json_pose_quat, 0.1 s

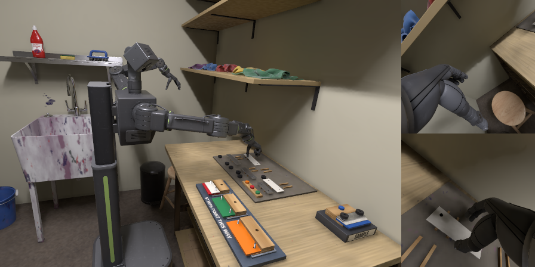R 714 -133 46, 2 9 -100, 100 -9 1, 49, tips 12 8 105, 20 70 105, 6 70 105, -9 34 56, -18 33 50. L 378 449 372, 0 0 -100, -100 0 0, 81, tips 13 10 103, 18 -89 104, 3 -90 105, -11 -90 102, -24 -88 86. Base. Camera -81 -1096 559, 39 86 -31, 92 -40 6
{"right": {"position": [0.714, -0.133, 0.046], "rotation": [0.027, -0.736, -0.675, -0.039], "gripper": 0.049, "thumb": [0.012, 0.008, 0.105], "index": [0.020, 0.070, 0.105], "middle": [0.006, 0.070, 0.105], "ring": [-0.009, 0.034, 0.056], "little": [-0.018, 0.033, 0.050]}, "left": {"position": [0.378, 0.449, 0.372], "rotation": [0.001, 0.707, -0.707, 0.000], "gripper": 0.081, "thumb": [0.013, 0.010, 0.103], "index": [0.018, -0.089, 0.104], "middle": [0.003, -0.090, 0.105], "ring": [-0.011, -0.090, 0.102], "little": [-0.024, -0.088, 0.086]}, "base": [0.000, 0.000, 0.000]}

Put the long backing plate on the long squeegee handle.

{"right": {"position": [0.715, -0.133, 0.044], "thumb": [0.012, 0.009, 0.105], "ring": [-0.009, 0.034, 0.055], "little": [-0.018, 0.033, 0.049]}, "left": {"position": [0.379, 0.449, 0.372]}}
